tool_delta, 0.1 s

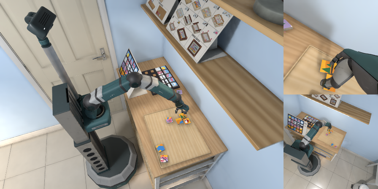R 251 1160 781, -24 97 4, 97 24 3, 37, tips 15 11 124, 15 83 125, 7 43 74. Base. Camera 1227, -4 76 65, 100 6 0

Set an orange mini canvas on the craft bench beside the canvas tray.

R502515509481478471501t500500500i500500500m500500500 B500500500
